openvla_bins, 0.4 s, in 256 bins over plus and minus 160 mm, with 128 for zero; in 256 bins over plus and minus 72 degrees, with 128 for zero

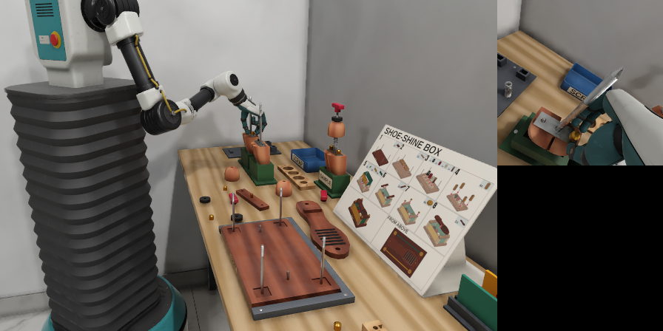R 14 -135 1548, -3 89 45, 97 -9 24, 22, tips 15 28 125, 24 66 125, 7 65 125, -10 42 59, -22 40 53. Base. Camera 536, -1 -94 -33

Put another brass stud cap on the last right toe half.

128 121 125 128 128 128 61 128 129 128 128 128 128 128 128 128 128 127 132 128 128 128 128 128 128
